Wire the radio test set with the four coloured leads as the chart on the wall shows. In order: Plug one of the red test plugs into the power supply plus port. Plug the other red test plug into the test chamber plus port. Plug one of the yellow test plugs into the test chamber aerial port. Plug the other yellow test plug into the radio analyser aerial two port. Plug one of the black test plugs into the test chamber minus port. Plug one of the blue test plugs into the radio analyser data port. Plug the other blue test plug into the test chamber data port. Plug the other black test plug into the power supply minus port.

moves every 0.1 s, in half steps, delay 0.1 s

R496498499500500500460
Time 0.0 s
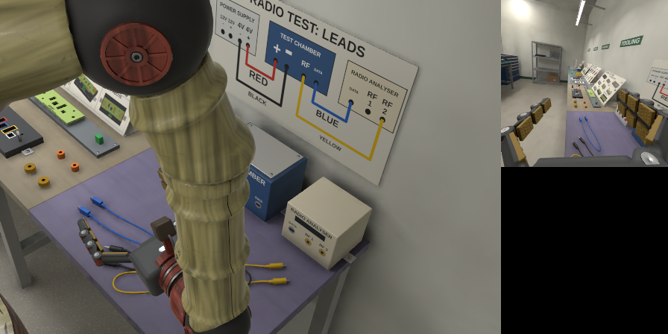C542 R462655397443506582580481557132e480547337

R497496501501498496460
R501496504502494492460
R505494510505490485500
R508494515507486477500
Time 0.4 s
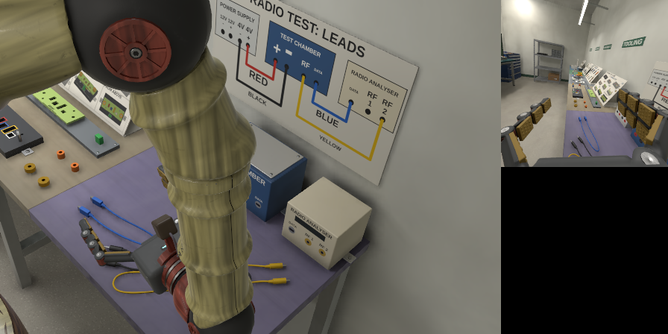C542 R462654398441508581578477559132e480547338

R511494518509482471500
R512494516510482470460
R512492516510482468460
R512492516511482466460
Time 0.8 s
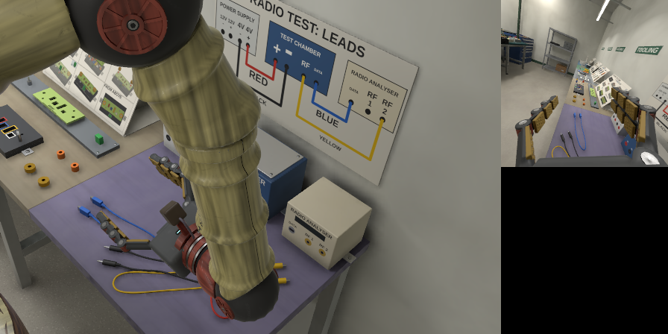C542 R465654401434515574563458565105e478545342

R513492517511484466460
R512494516511484466460
R512494516511484466460
R513494517511486466460
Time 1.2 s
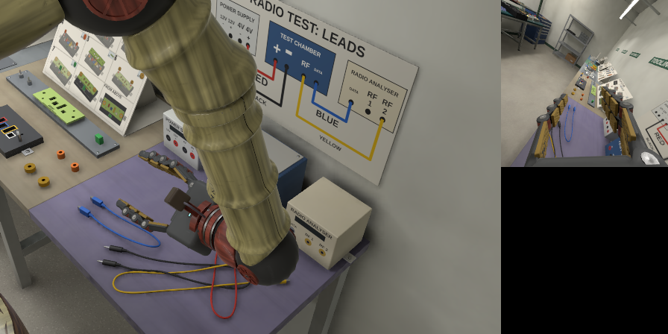C542 R468653405430527566539438568063e473539347

R512494516511486466465
R512494514509488465500
R512492514509488465500
R512492516509486465500
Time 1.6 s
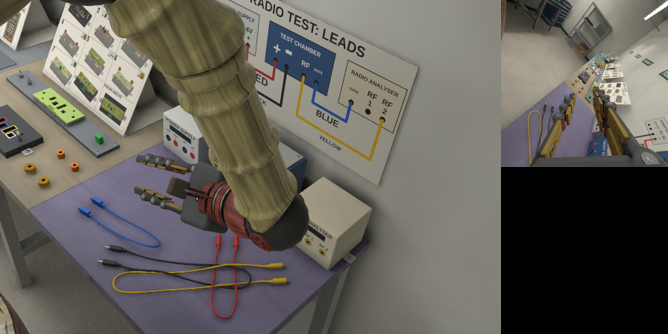C542 R471653408432538562519427566032e469536348

R513494517510486463500
R515494518510488463500
R513494517510490463500
R513492517508490463500
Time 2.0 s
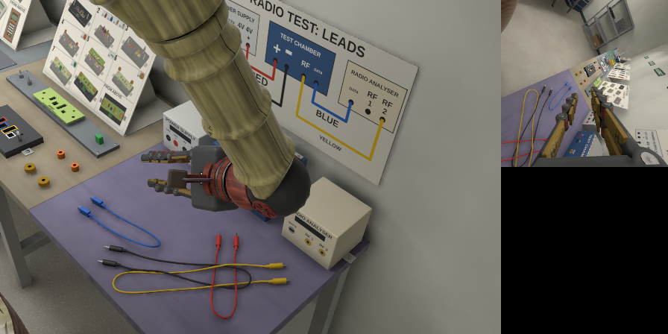C542 R474652412437551559493421561028e463531349

R513492517507488464500
R515492518505488464500
R517492518505490464500
R515492518505490464500
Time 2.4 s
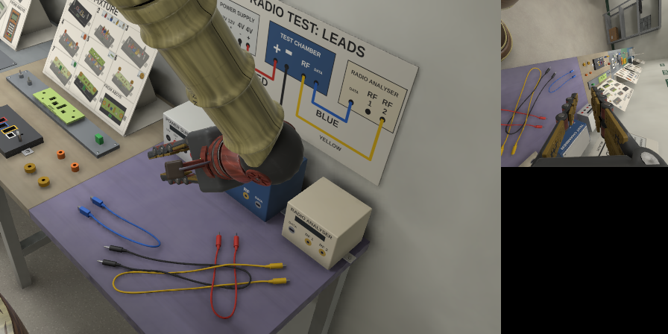C542 R478651416447563557468423555028e456526350

R518492516504490461500
R517492518502490461500
R519490521501488463500
R519492521499488464500
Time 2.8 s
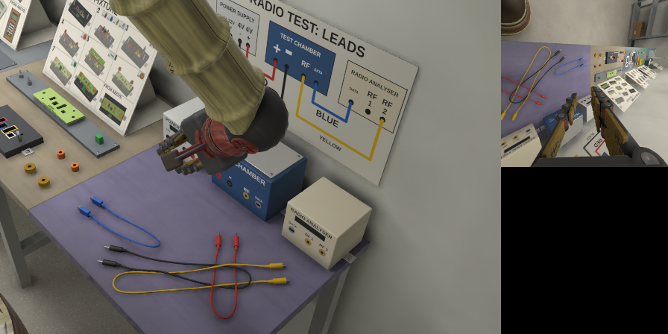C542 R482650420462574556444433550028e447521349

R522492522497488463500
R520492521495488463500
R522490522493486464500
R520488521489486467500
